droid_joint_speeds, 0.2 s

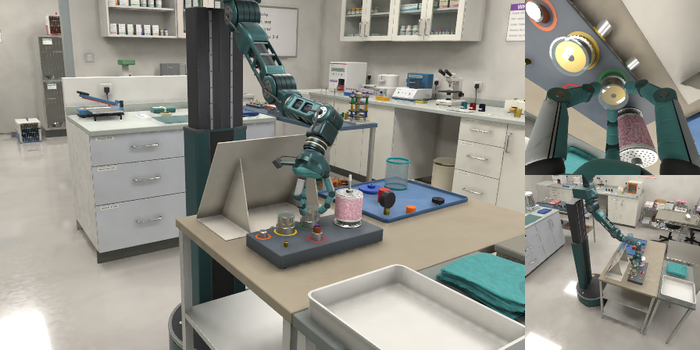R joints 6 42 42 -39 -72 -102, 608 -119 93, 0 0 -100, -25 97 0, 43, tips 0 -28 152, 26 15 153, -27 16 152. Torso joints 830. Base. Camera 1515 -916 508, -79 56 -26, 57 82 1

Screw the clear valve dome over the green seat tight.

[-0.04, 0.35, -0.74, -0.14, -0.08, 0.70, 0.81, 0.000, -0.034, 0.012, 0.046, 0.027, 0.018, -0.045, 0.026, 0.017, 0.000, 0.000, 0.000, 0.00]
